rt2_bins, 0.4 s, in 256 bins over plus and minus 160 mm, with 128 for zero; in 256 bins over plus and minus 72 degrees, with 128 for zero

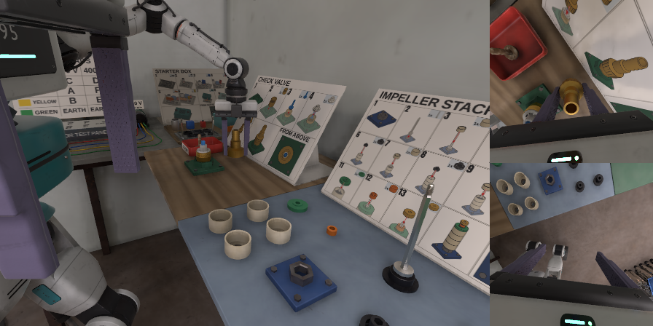R 358 -227 227, 0 0 -100, 0 -100 0, 128. L 476 399 40, 0 0 -100, 100 3 0, 55. Base. Camera 471 -412 330, 4 92 -38, 100 -4 2

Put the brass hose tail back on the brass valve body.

0 128 128 128 128 128 128 0 97 113 182 128 128 148 173 128 128 128
